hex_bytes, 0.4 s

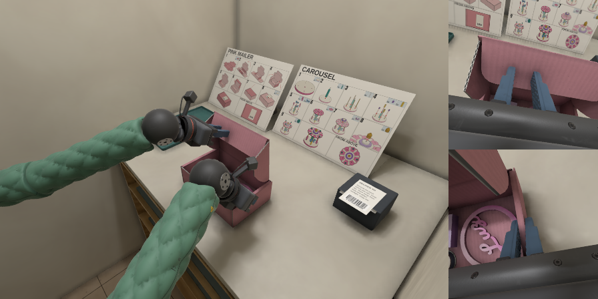R 59 525 487, 48 77 43, 66 0 -75, 9. L -20 392 638, 68 44 59, 66 1 -75, 26. Base. Camera 589, -2 58 81, 100 3 0

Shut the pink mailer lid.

7FF7FF7F9800800800FEF82B7F978F8057987F8C40800800800
